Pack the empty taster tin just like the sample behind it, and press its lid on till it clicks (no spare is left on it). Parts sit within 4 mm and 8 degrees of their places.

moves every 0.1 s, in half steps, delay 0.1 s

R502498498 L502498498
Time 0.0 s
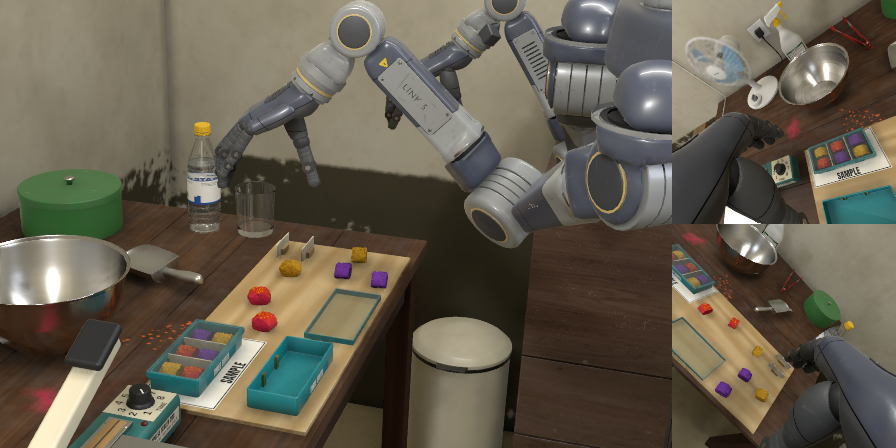C522 R545618670500600500400500507096t515488623i521606624m504606625r487607622l472604602e613630664 L484612582500600500600500493096t515512623i521394624m504394625r487393622l472396602e564615568

Rm500498500
Ri498500500m500481499r500489501l500498501
Ri496500500m500456485r500458494l502476507
Ri495500500m502444462r502436467l506446496
Rm502458456r503448447l507438468
Ri498500500m502481468r502475456l504461454
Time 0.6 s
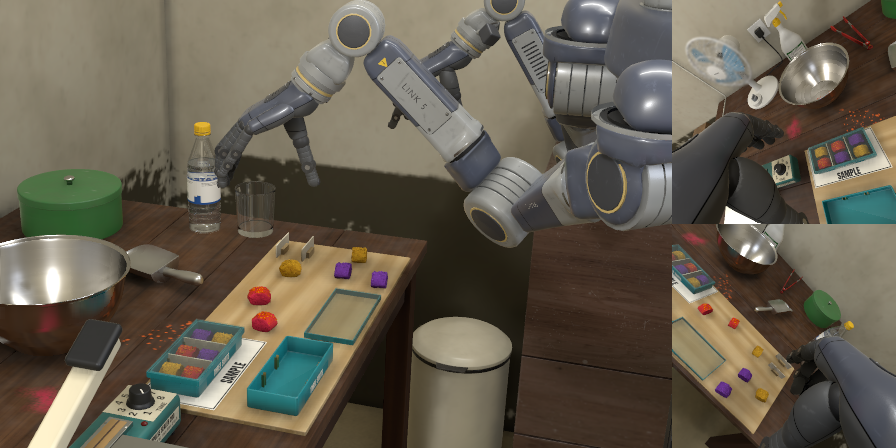C522 R545618670500600500400500507074t515488623i516605624m505548592r489543592l477551599e613630664 L484612581500600500600500493096t515512623i521394624m504394625r487393622l472396602e564615568

Rl502488462
Rm500498493
Rt500501500i499499500m500500495r500501495l501500494 L503500497
R484496500500490500500t500509501i499491501 L507500478
R455492502500472500500t500513501i500489501l500500499 L511498450
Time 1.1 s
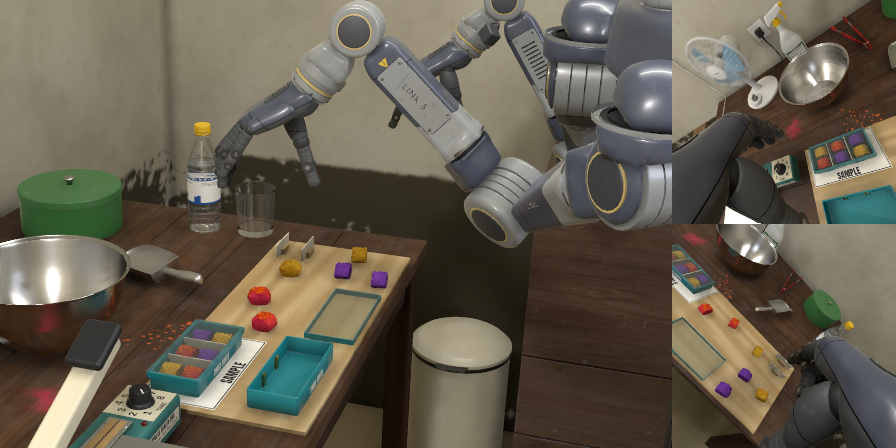C522 R544618671500600500400500504068t515490624i515602625m506544575r490540568l479539560e612630665 L485612580500600499600500492096t515512623i521394624m504394625r487393622l472396602e564615567

R429510504500456500500t500515501i500485501 L517498424
R413540508500446502500t500513500i500487500 L524500408
R415568507500440502500t500513500i500487500 L531500403e500514492
R430588506502438502500t500507500i500495500r500500499 L537498403e514494509
R446600504502440502500t501520498i502482498m500500498r500500497l500500498 L542498406e524474523
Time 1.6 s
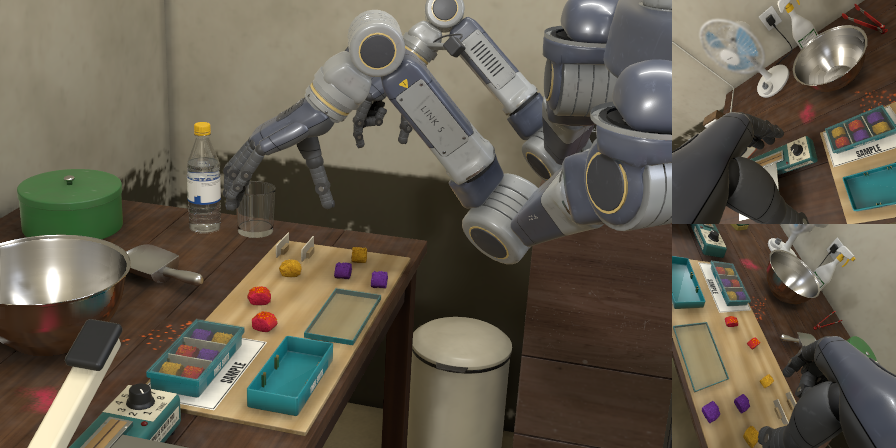C522 R522631673501600500411501455037t515511624i515582625m506544574r490540567l479539560e599629668 L491612556500600500600500493096t515512623i521394624m504394625r487393622l472396602e564619566

R460608503500440502500t500502500i500497500m501500500r500500499l501500500 L549498409e528462531
R469612501500438502500t501517498i502482498m500500498r500500498l500500499 L551498410e526452533
R473614500500438502500t499494501i499506501m500500501r500500501l500500501 L554498414e524440532
R480610501500438502500r500500501 L552500424e518438527
R488604501500438502500 L546500440e510452518
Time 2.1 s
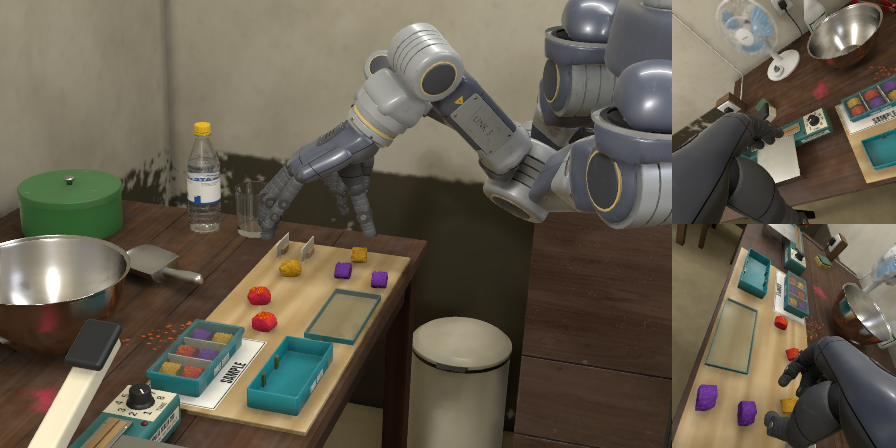C522 R513662674501600499451499413027t515518624i516575625m506544574r490540565l478539559e588630667 L504612533500600500600500493096t515512623i521394624m504394625r487393622l472396602e571605574

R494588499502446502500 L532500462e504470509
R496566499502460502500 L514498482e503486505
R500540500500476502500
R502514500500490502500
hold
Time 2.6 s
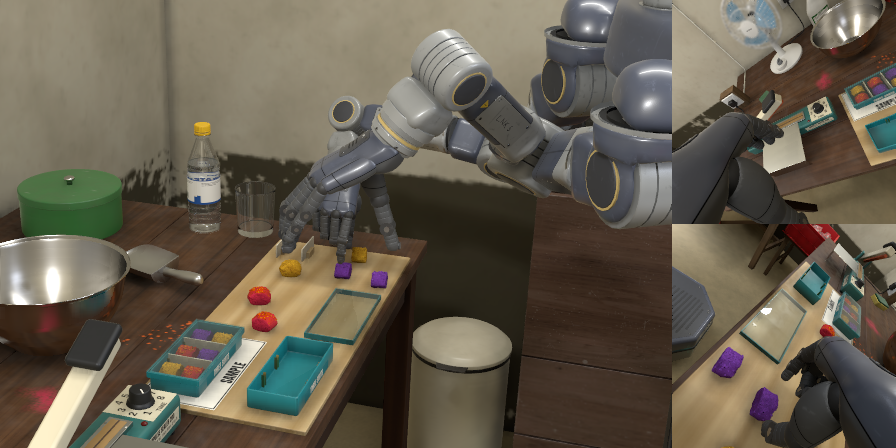C522 R512678674500600499481499402032t515514625i515579625m506544574r490540566l478539560e580628667 L508612528500600500600500492096t515512623i521394624m504394625r487393622l472396602e571601575

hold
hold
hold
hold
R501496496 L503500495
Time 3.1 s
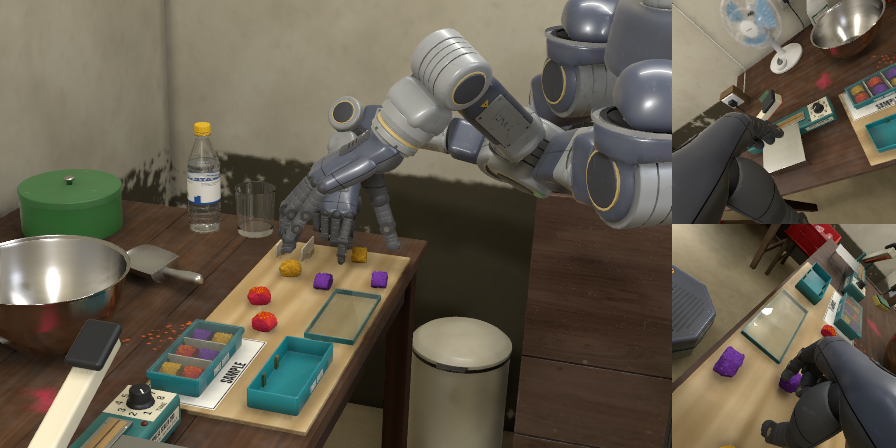C522 R512678674500600500481500402032t515514625i515579625m506544574r490540566l478539560e580628667 L508612528500600500600500493096t515512623i521394624m504394625r487393622l472396602e571601575

hold
hold
R501496496
R489488480500502500500
R475482463500506500500
R463488447500508500500
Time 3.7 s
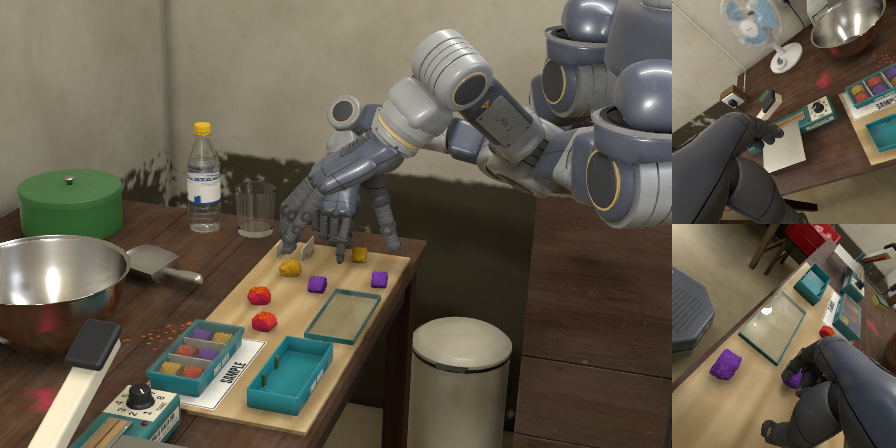C522 R510677671500600499479499402032t515514625i515579625m506544574r490540566l478539560e579629666 L508612528500600500600500493096t515512623i521394624m504394625r487393622l472396602e571601575

R459498440500508500500
R466508448500506500500
R475512465500506502500
R489508480
R498502492
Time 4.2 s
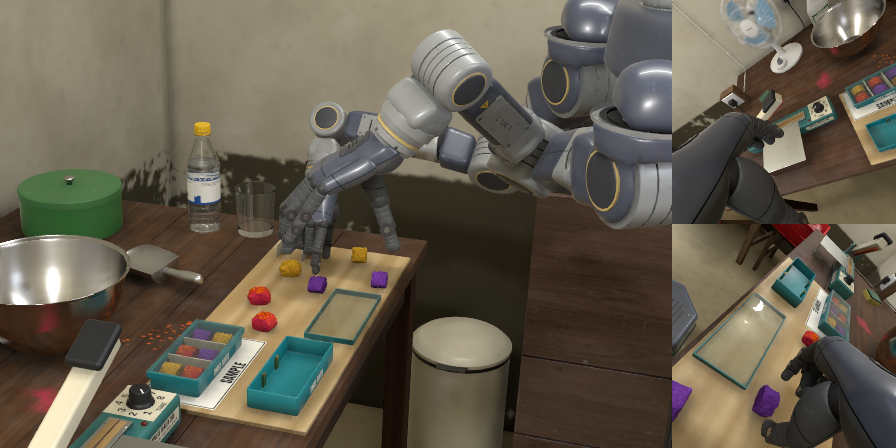C522 R500678659500600500473500404032t515514625i515579625m506544574r490540566l478539560e576632662 L508612528500600500600500493096t515512623i521394624m504394625r487393622l472396602e571601575

hold
hold
R502518500e497498503
R502536500
R502536500502500500500
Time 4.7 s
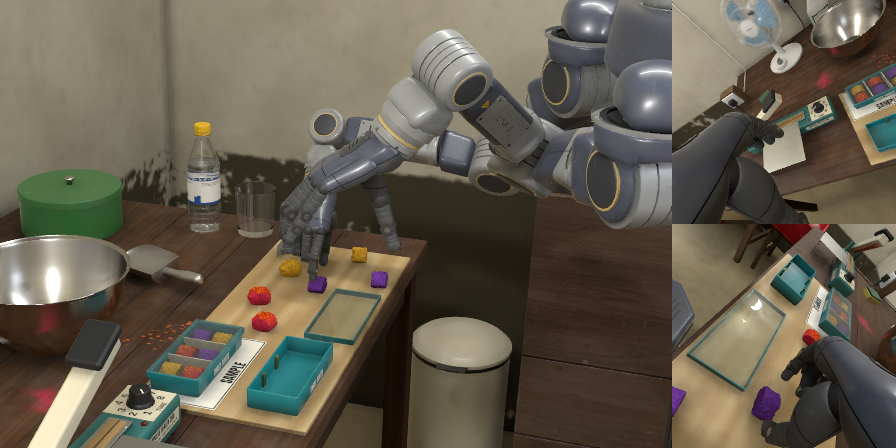C522 R500682659500600500473499404032t515514625i515579625m506544574r490540566l478539560e576632662 L508612528500600500600500493096t515512623i521394624m504394625r487393622l472396602e571601575

R502526498
R502516498
R503508497
R503504497
R502500498
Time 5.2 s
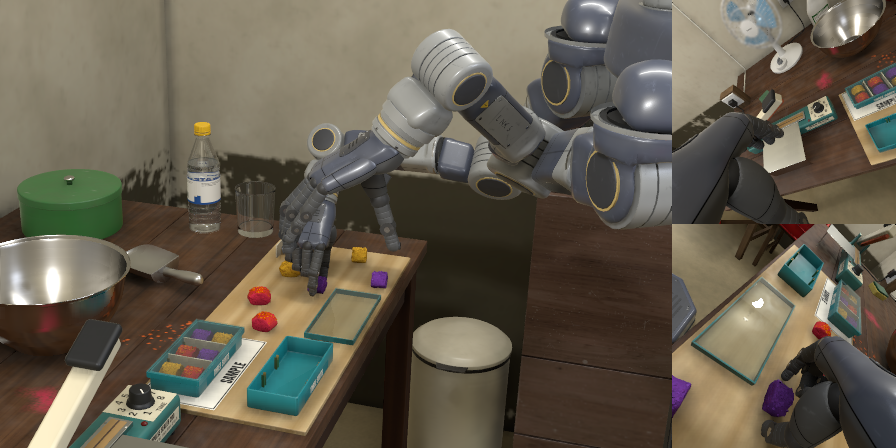C522 R500687659500600500473500404032t515514625i515579625m506544574r490540566l478539560e575633661 L508612528500600500600500493096t515512623i521394624m504394625r487393622l472396602e571601575

hold
hold
Rt500506500i500496500
Rt500507500i500489500
Ri500493500
Rt500505500i500495500
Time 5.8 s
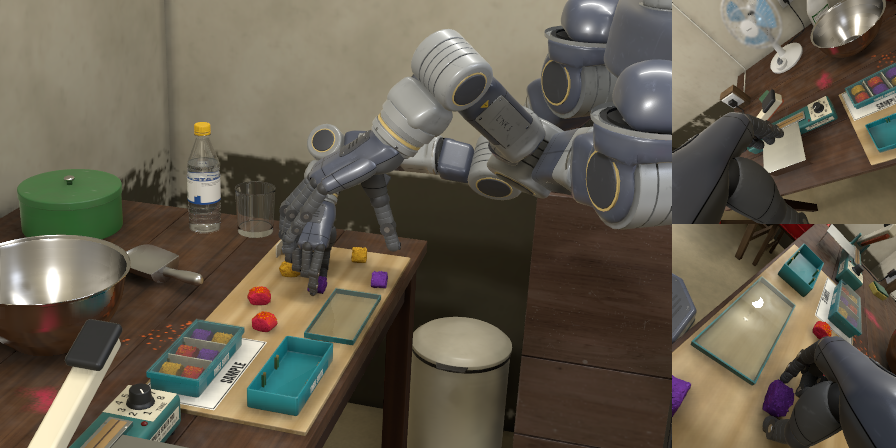C522 R500687659500600500473500404023t515520625i515571626m506544574r490540566l478539560e575633661 L508612528500600500600500493096t515512623i521394624m504394625r487393622l472396602e571601575

Rt500501500
Rt500504499i500494499
Rt501508498i501490498m500500497r500500497l501500498
Rt501511498i501487497
R502496498t501511498m500500497r500500497l501501497
R502488498t501512498m500500497r500500497l501501497
R502478500m500500497
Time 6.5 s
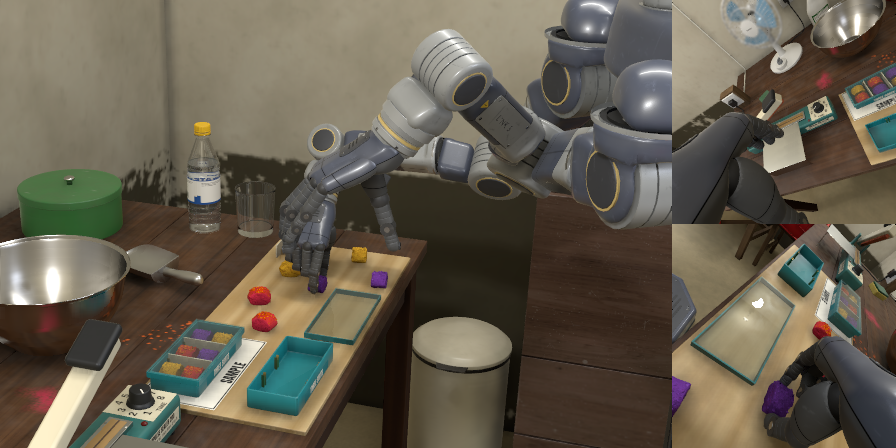C522 R500686659500600500473500404020t515521624i515569625m506544570r490540562l479540556e575633661 L508612528500600500600500493096t515512623i521394624m504394625r487393622l472396602e571601575

R504470499m500500497r500500497l500500498
R502462491m500500497r500500497l500500498
R496460454
R490464414m500500497r500501497l500501498e500512490
R487474388e498518482
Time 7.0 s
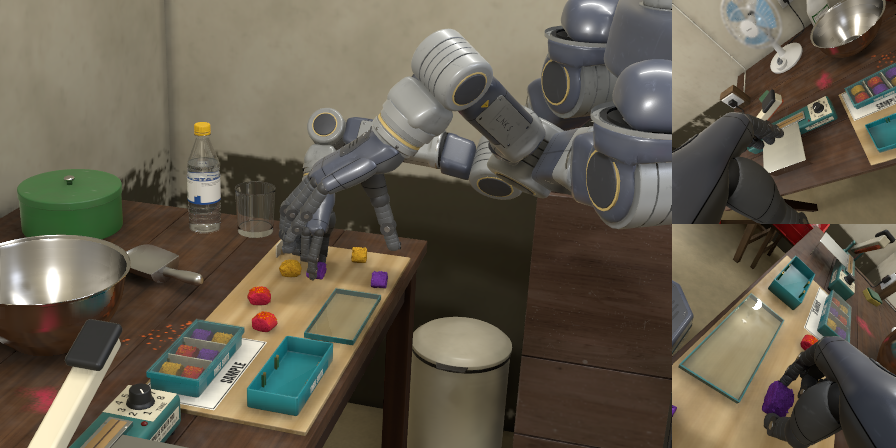C522 R499677650500600500473500404020t515522624i515569625m506544566r490540559l479540553e576634661 L508612528500600500600500493096t515512623i521394624m504394625r487393622l472396602e571601575

R486482378500502500500t500512498m500500497l500501498e490522476
R485490374e485522471
R486492376498502500500m500501498r500501499l500501499e479518470
R486496376498502500500e474514469
R486500376500502500500e470512468
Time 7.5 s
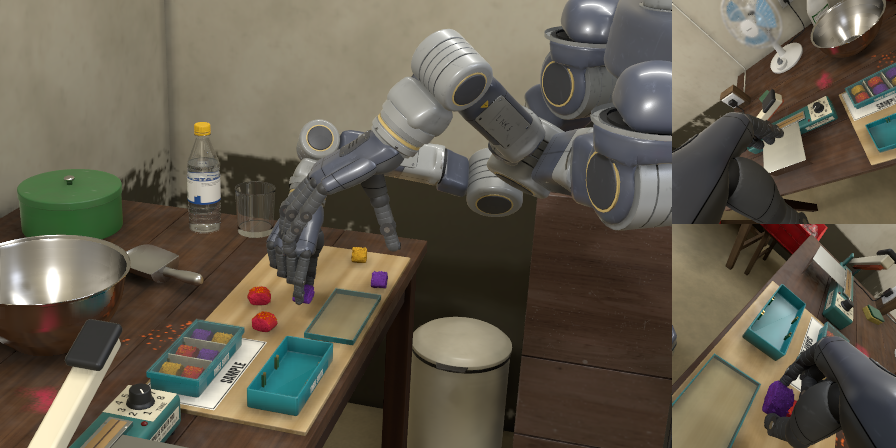C522 R494674616500600500472500404020t514522624i515569625m506545563r490542557l478542551e572639653 L508612528500600500600500493096t515512623i521394624m504394625r487393622l472396602e571601575

R487504380r499501499e466508469
R489506388500502500500e466506469
R490508412e473504473
R494510438498502502500e481504480
R499506467
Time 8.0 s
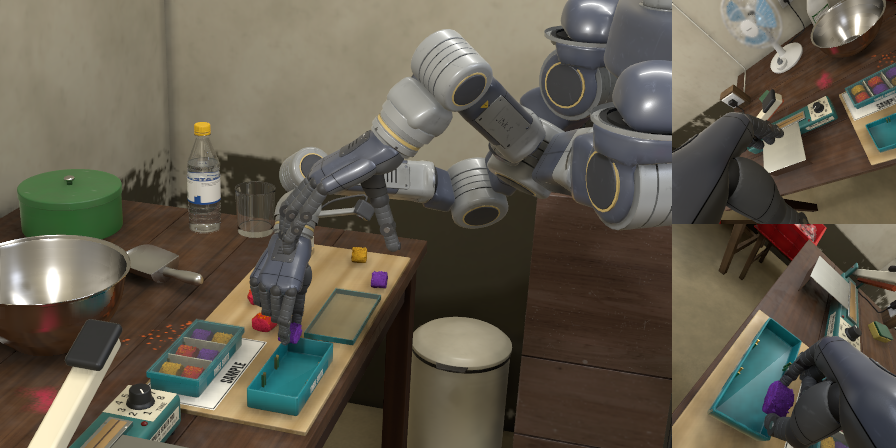C522 R491676590501600501470501405021t514522624i515569625m506545563r489542556l478542551e564641646 L508612528500600500600500493096t515512623i521394624m504394625r487393622l472396602e571601575

hold
R502498498
hold
R502502500
R504516499502502502500
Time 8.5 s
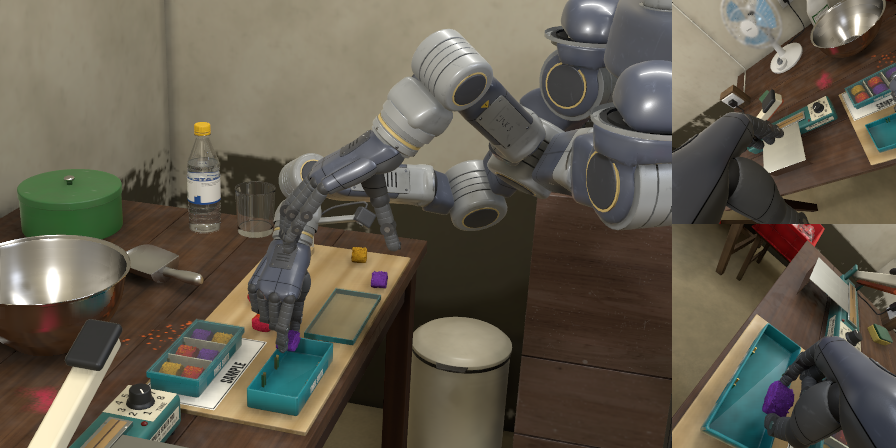C522 R490677589500600500470500405021t514522624i515569625m506545563r489542556l478542551e564641645 L508612528500600500600500493096t515512623i521394624m504394625r487393622l472396602e571601575

R504530499503502503500
R504534499503502503500
R502530500
R502520498
R502512498
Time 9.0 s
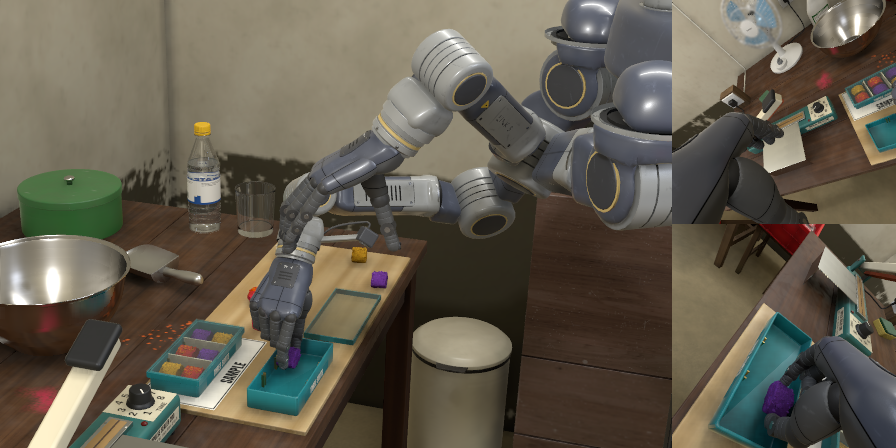C522 R491685589498600502468501405021t514522624i515569625m506545563r489542556l478542551e567644643 L508612528500600500600500493096t515512623i521394624m504394625r487393622l472396602e571601575

hold
R502500498
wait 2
Rt500509498i501491498
Rt500503500i500497500
Rt500499500i500501500
Rt500498500i500502500
Rt500497500i500503500
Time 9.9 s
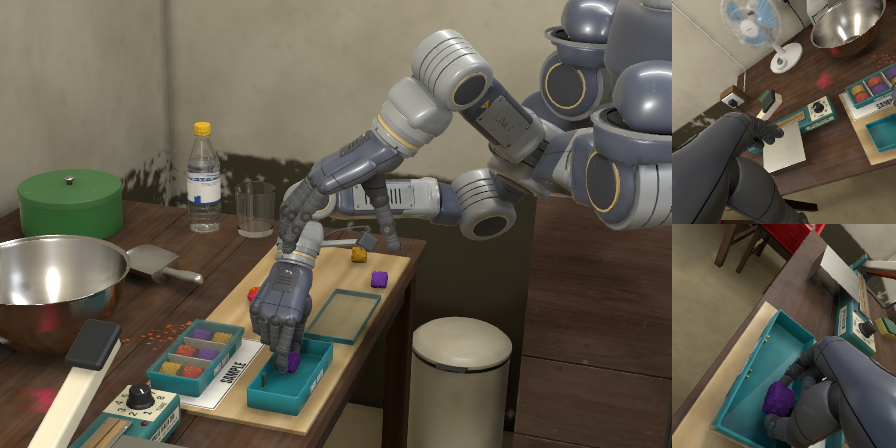C522 R491686589498600502469501405023t514520625i514571626m506545562r489542556l478542551e567644643 L508612528500600500600500493096t515512623i521394624m504394625r487393622l472396602e571601575

hold
Rt500499500m500500502r500499501l500499501
Rt501500500m500499506r501497503l500500503
R502496500504500499500t501501500i501501500m500498507r500498506l500499504
R502494502525500492500m500499507r500499505l501498506
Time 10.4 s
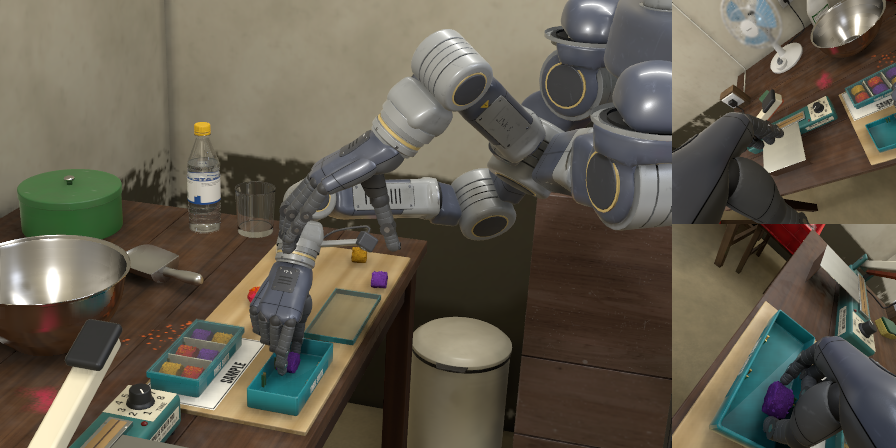C522 R491686589498600502468502405025t514518625i514573626m506544566r490540558l478541553e566643643 L508612528500600500600500493096t515512623i521394624m504394625r487393622l472396602e571601575

R503490503546500485500m500500506
R503488505554500484500r500500502l500500502
R504490509550500486500r500500502l500500502
R504492509535500492500m500500501r500500502
R504492507518500496500m500500501r500500502e475478498
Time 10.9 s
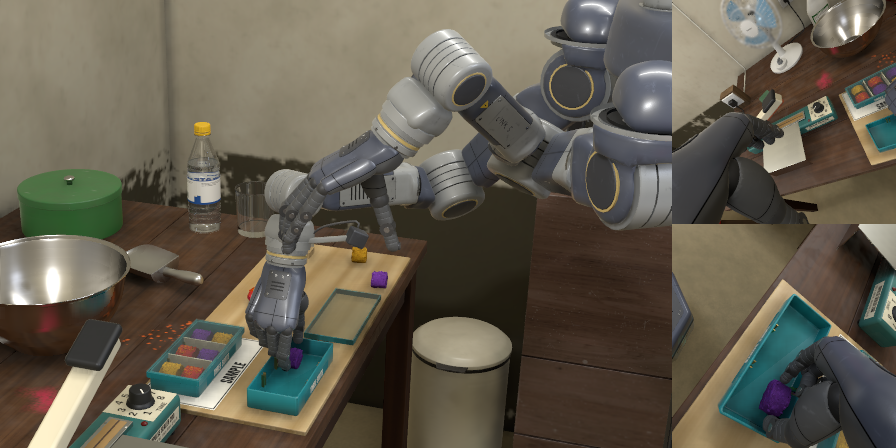C522 R492683592510591541471542414025t515519625i515574626m506543573r490540563l478540558e550633642 L508612528500600500600500493096t515512623i521394624m504394625r487393622l472396602e571601575

R503484503r500500502
R502472498l501499501
R501464496490500502500
R500462498483502506500 L502498498
R496470511485518507500
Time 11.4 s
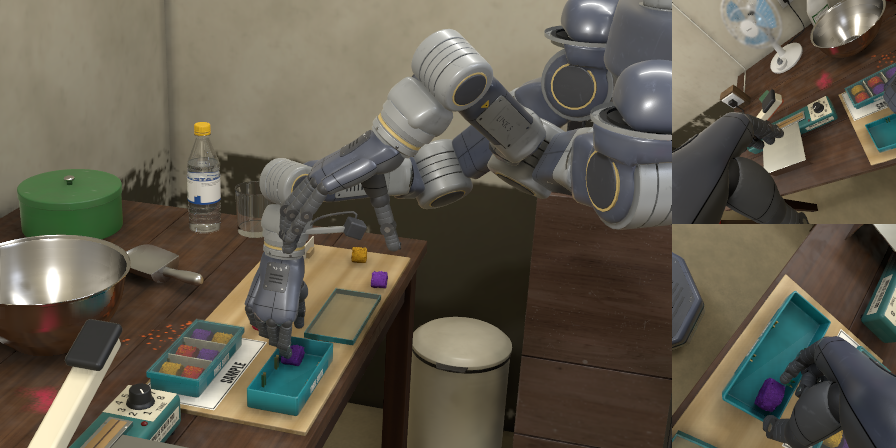C522 R492677593510591541471542414025t515519625i515574626m506543574r490540566l479539560e550632644 L508612528500600500600500493096t515512623i521394624m504394625r487393622l472396602e571601575

R491478525492534510500
R486486536494548512500
R481490543493558514500
R482494547493562514500e540522511
R482496547493564514500e539520508
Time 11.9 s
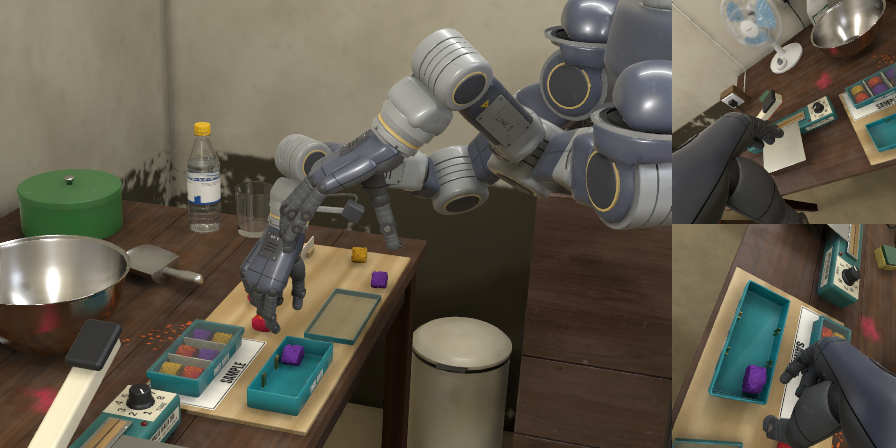C522 R488672602514595528434530431025t515519625i515574626m506543574r490540566l479539560e559637647 L508612528500600500600500493096t515512623i521394624m504394625r487393622l472396602e571601575

R482500547493562516500
R482502547493562516500
R484504545493562514500
R485506542495562513500
R486508538495562515500
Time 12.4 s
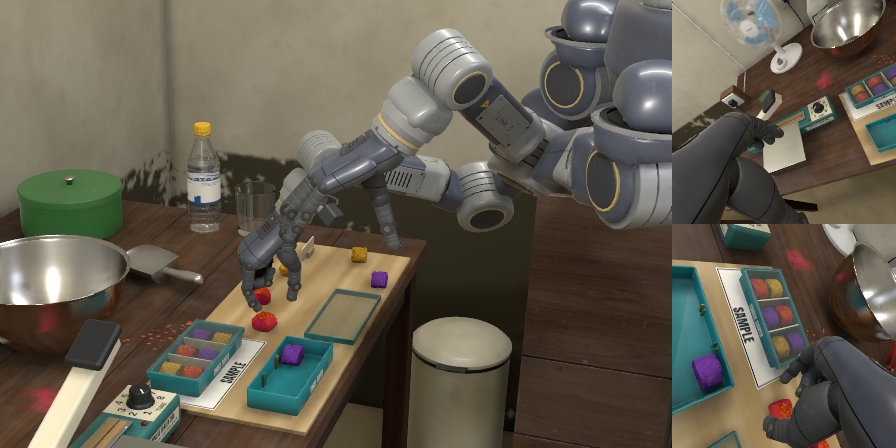C522 R483673614513598512403515479025t515519625i515574626m506543574r490540566l479539560e569644645 L508612528500600500600500493096t515512623i521394624m504394625r487393622l472396602e571601575

R489510531493562516500e522522479
R493512524493562516500e517520478
R496512519495560513500
R497512513494550512500
R498512511496536509500
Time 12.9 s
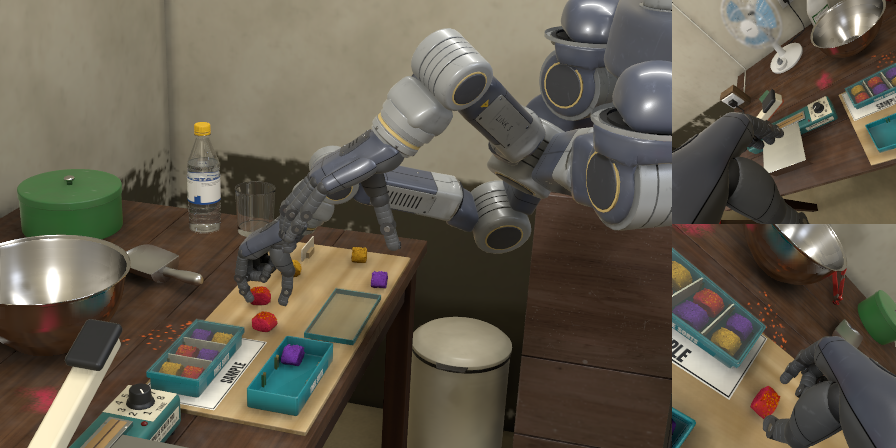C522 R480677622503600501407502536025t515519625i515574626m506543574r490540566l479539560e574649638 L508612528500600500600500493096t515512623i521394624m504394625r487393622l472396602e571601575

R499506504499518504500
R500500500500506502500
hold
hold
R503518497t500497500i500504500
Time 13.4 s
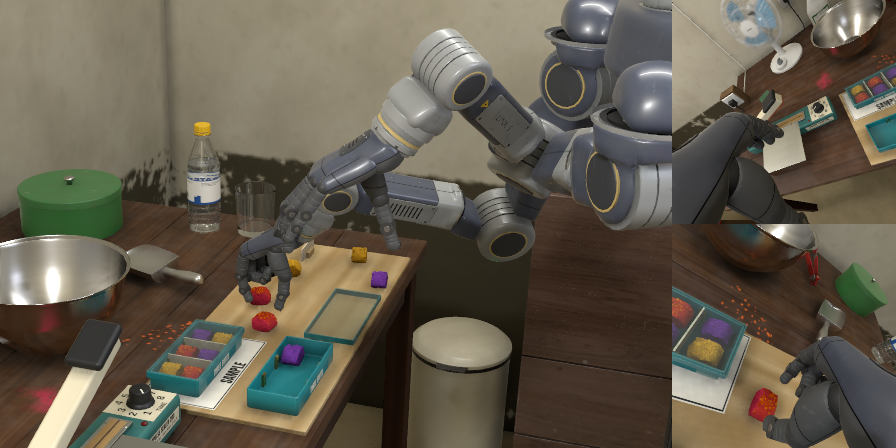C522 R479678623500600500412500547025t515519625i515574626m506543574r490540566l479539560e574650636 L508612528500600500600500493096t515512623i521394624m504394625r487393622l472396602e571601575

R503536497t500495500i500505500
R502538498
R502528500
R502516498
R502508498
